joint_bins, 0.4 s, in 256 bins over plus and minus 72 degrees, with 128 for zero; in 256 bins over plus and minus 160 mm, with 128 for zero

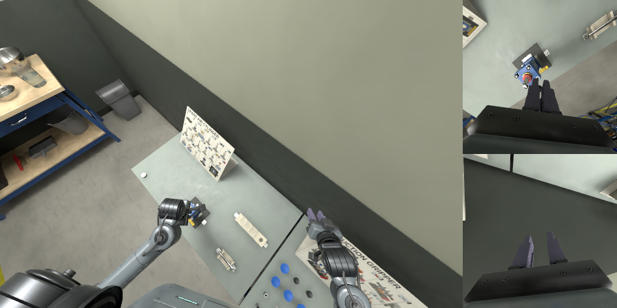R joints -38 12 11 136 -20 -51 26, 364 -298 314, 71 0 -71, 0 100 0, 30. L joints -30 21 -23 132 40 -98 95, 227 226 233, 0 0 -100, -97 -24 0, 9. Torso joints 700. Base. Head 15 64. Camera 220 17 992, 42 12 -90, 26 -97 0

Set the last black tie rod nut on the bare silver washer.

128 128 127 128 129 128 127 81 128 128 129 128 128 128 127 17 128 130 134 130 128 128
